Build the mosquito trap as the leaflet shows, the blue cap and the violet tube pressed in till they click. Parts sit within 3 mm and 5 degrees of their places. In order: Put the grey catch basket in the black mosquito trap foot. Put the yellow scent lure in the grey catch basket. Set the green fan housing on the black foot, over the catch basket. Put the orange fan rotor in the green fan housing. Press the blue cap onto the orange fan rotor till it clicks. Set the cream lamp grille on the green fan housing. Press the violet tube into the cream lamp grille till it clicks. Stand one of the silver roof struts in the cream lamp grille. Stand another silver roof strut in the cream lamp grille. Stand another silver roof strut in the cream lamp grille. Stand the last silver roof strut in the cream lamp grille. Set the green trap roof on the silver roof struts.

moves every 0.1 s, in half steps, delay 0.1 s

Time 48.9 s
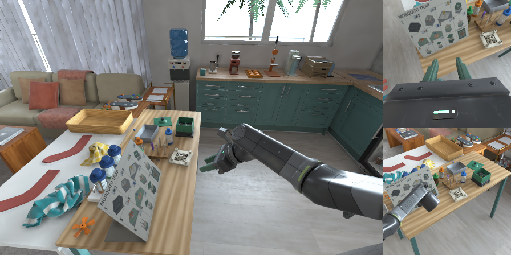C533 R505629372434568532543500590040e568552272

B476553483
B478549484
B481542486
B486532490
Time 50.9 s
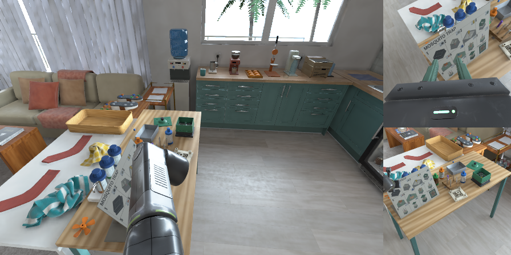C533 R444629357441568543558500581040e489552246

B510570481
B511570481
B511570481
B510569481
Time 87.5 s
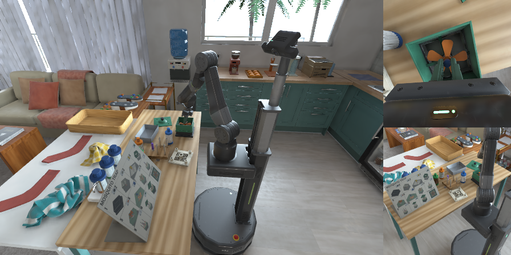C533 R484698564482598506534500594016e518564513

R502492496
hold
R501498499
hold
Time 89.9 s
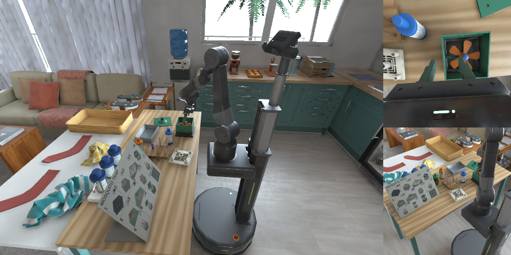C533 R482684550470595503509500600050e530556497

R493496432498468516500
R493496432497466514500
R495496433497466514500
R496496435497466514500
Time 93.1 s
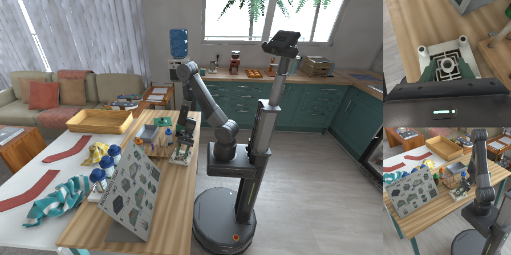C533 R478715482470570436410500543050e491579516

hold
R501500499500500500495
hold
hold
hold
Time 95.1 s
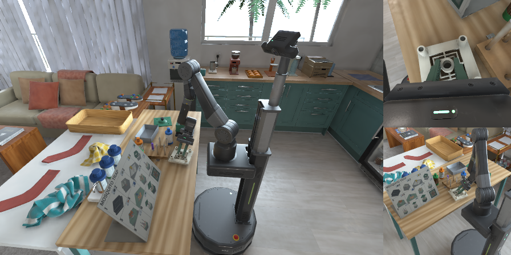C533 R478710483469570436410501543029e494576514

R519426526500524500500
R523440536500532500500
R526456542500536500500
R524468543500538500500
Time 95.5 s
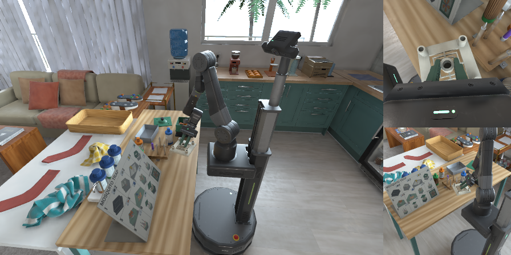C533 R482696490457570443421500561029e514563507

R523478544500538500500
R523482544500536500500
R523482547501536501500
R521482546500536500500
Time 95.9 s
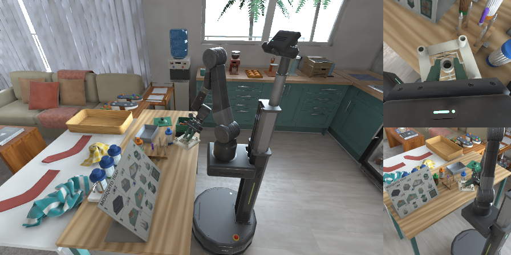C533 R488691500443570458441501581029e528558504

R516480549500536500500
R511480553500536500500
R508478555500538500500
R503478558500538500500
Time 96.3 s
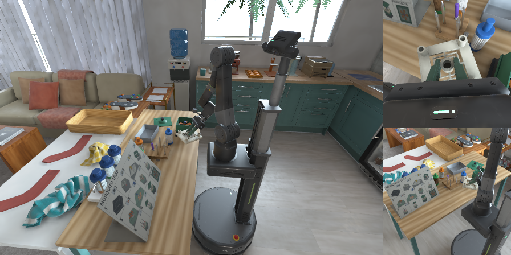C533 R491686511433570475466501594029e538555500

R497478561501536499500
R490476565501536499500
R480474569501536501500
R473472573501538501500
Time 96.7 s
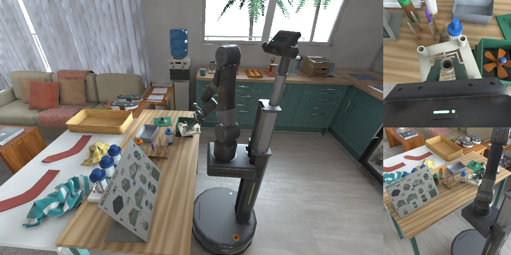C533 R490681526429570495494501600029e543553493

R468472574500538500500
R468474571500536500500
R473492562503530500500
R479510548503522500500
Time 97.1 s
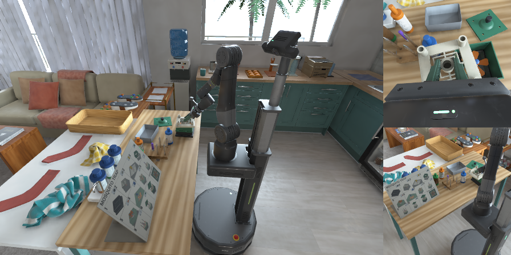C533 R483676542430570515522501598029e544553490

R488522528500512500500
R497526511500506500500
R501516501500502500500
R500504497
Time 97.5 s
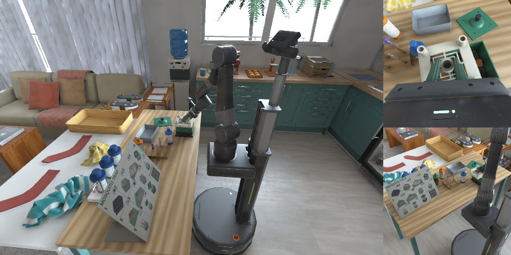C533 R481681548432570522530500595029e539554497

R500500497
hold
R500498500
R501500510
R502500523
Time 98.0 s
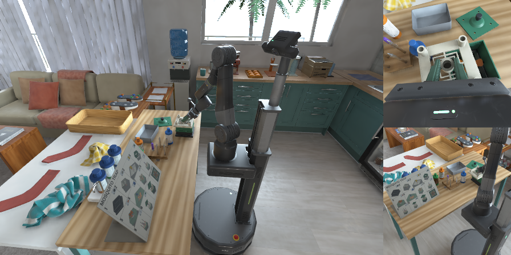C533 R481681548432570521530500595029e539554498

R504502545
R505504564
R505506564499500499500
R503510552497500497500
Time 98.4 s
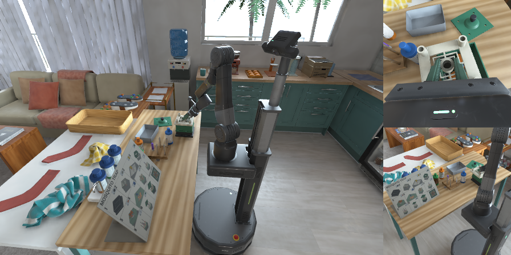C533 R482681557432570521530501595029e537556505

R501516533496502496500
R498520513494502494500
R499518499496500496500
R502512496
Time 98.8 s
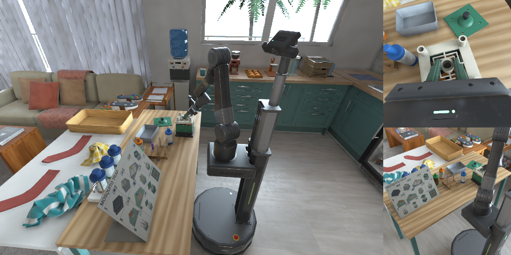C533 R482685565434573518530503595029e534559512

R504508496
R503506494501500501500
R502506493504500504500
R502508496508500506500
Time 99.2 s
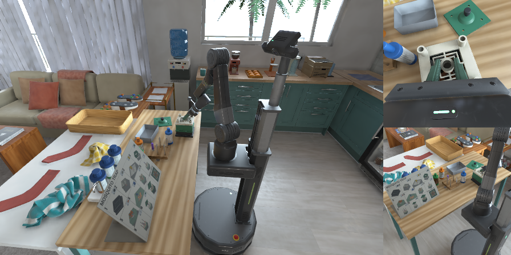C533 R482688565435573518530503595029e534560514

R501508499506500506500
R500506500503500503500
R499504499
hold
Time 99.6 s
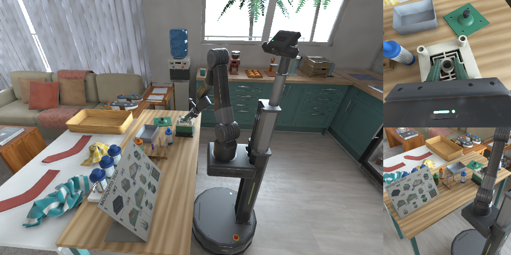C533 R483689565432570521530500595029e534561517

hold
R500502497500500500513
hold
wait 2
R499500499
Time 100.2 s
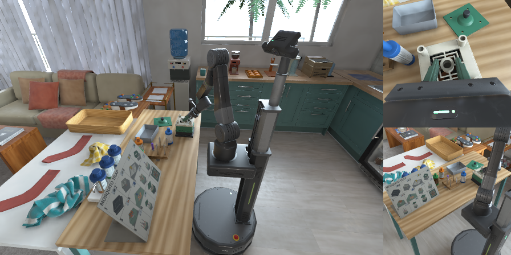C533 R483690565432570521530500595042e534561518

hold
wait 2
R500486497
R500470497
R497446494
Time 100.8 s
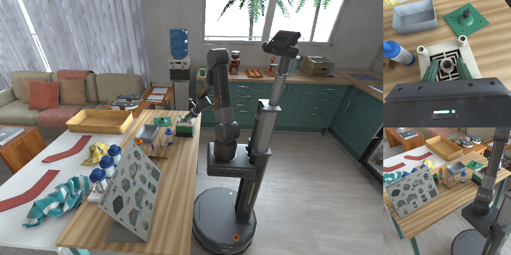C533 R482689565432570521530500595042e534561517

R493428490500498497495
R482430475497494491500
R467446457496490487500
R451474439496484482500
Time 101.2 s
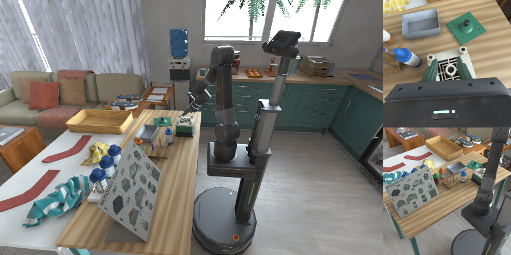C533 R481675562434572519528500596042e538555501

R441498426495480477500
R437512422495480474495
R437518419496480473500
R438520421498480474500
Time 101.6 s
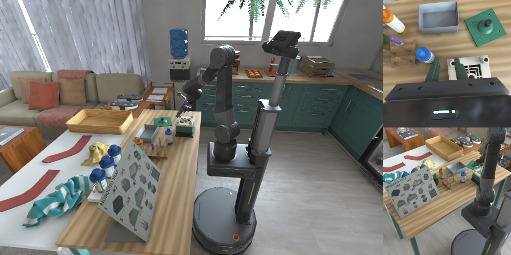C533 R468673547445583508514500599032e536554492

R440518422498482474500
R440518422498482474500
R440518422501482475500
R438518423501482475500
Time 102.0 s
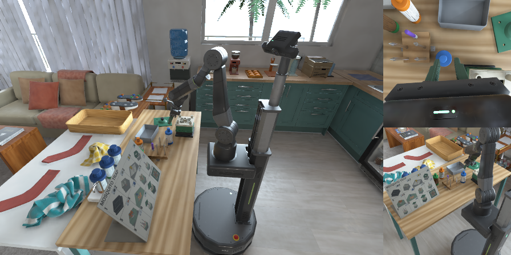C533 R454677530463593500499500600032e526555489

R440518425501482475500
R440518425502484476500
R443516425503484475500
R445516428505484476500
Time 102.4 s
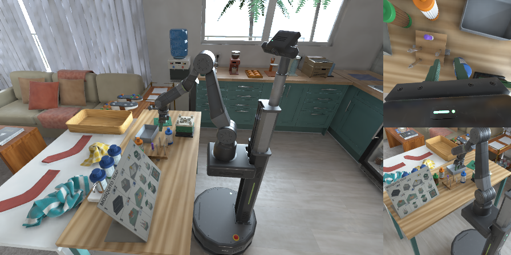C533 R440682513482598498486500599032e511560485

R449520435503486480500
R464532454502490484500
R479542475502494490500
R492540488
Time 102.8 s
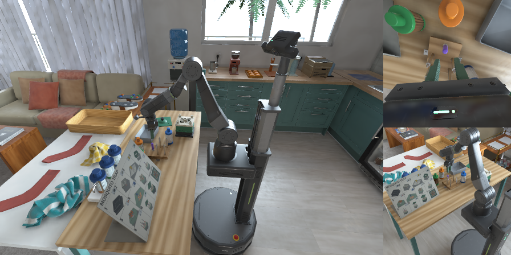C533 R429687499499600500476500597032e497567480

R500528497
R503514500
hold
hold
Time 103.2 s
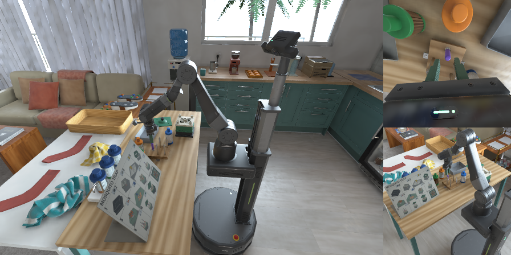C533 R428694498500600500475500597032e491570479

hold
hold
hold
R504498502
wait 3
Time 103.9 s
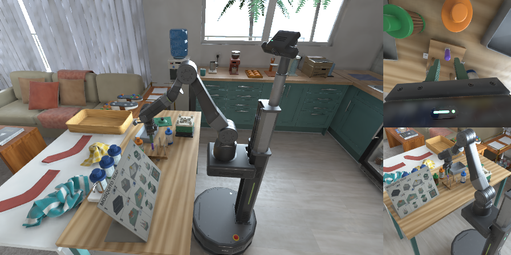C533 R428694498500600500475500597032e491570480

R501512501
R501526501
R503540500
R501548499
R503542500
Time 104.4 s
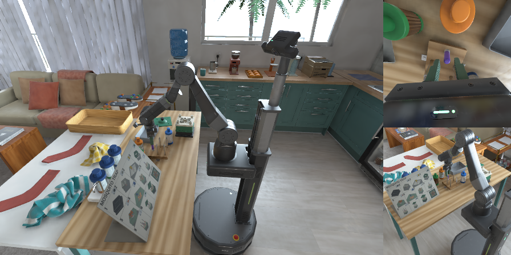C533 R428699498500600500475500597032e488572480

R503528500
R503514500
hold
hold
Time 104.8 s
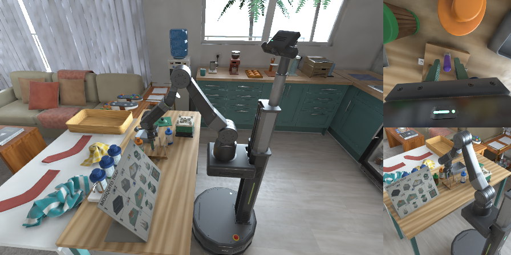C533 R428706498500600500475500597032e484575480

R501498499499498501468
hold
R501498501500500500500
hold
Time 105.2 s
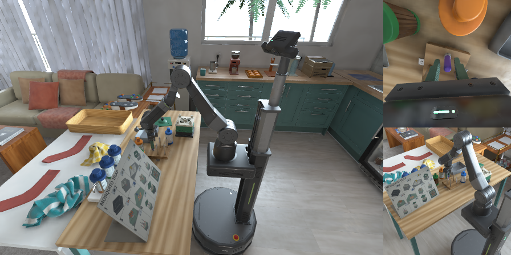C533 R428706498500600499474501597032e484575480

hold
hold
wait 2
R503486500
R503472500
